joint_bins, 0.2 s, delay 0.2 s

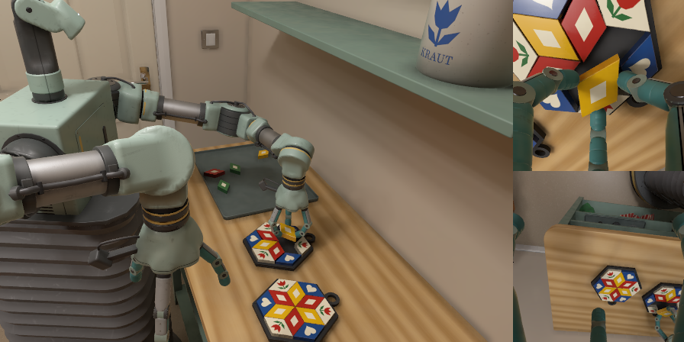R joints -16 119 27 121 -92 99 99, 355 -374 284, 0 0 -100, 0 100 0, 142, tips 0 -82 147, 71 41 147, -71 41 147. L joints 77 16 -80 75 -141 113 110, 570 70 63, 0 0 -100, 0 100 0, 42, tips 0 29 146, 26 -14 146, -24 -14 146. Torso joints 395. Base. Camera 468 -773 749, 0 86 -51, 100 2 4

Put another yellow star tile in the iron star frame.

128 128 128 128 128 128 128 255 128 128 128 128 128 128 128 128 128 130 126 122 124 135 121 140 48 128 128 128 128 128 128 128 128 128 127 128 128 128
